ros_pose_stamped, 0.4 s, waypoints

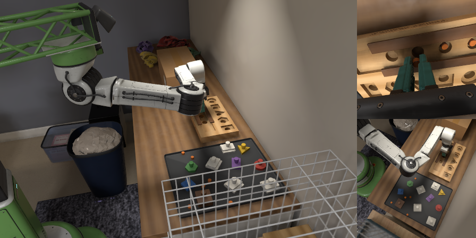R 866 81 75, 8 -3 -100, 32 95 0, 14. Base. Camera 213 -927 852, 38 73 -57, 86 -50 -7
pose: {position: {x: 0.8662, y: 0.0812, z: 0.0755}, orientation: {x: 0.162, y: 0.986, z: -0.009, w: 0.041}}
gripper: {position: 0.0137}
base: {forward: 0.0000, left: 0.0000, turn_left: 0.000}

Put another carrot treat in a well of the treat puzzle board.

pose: {position: {x: 0.8662, y: 0.0840, z: 0.0700}, orientation: {x: 0.162, y: 0.986, z: -0.008, w: 0.042}}
gripper: {position: 0.0108}
